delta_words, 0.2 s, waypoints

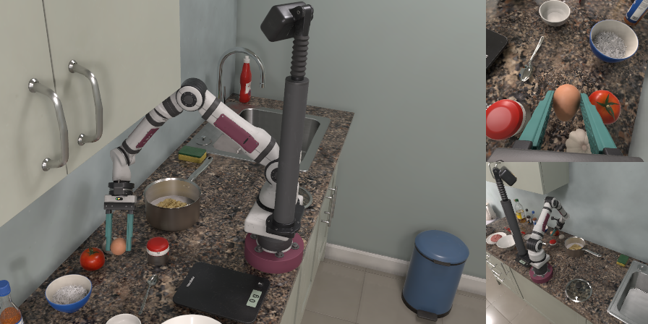R -299 877 1099, 2 82 -57, -100 -1 -3, 42. Camera 949, 2 48 88, 100 -4 0

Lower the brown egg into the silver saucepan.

R right 24 up 44 away 59 cw 17 close 1
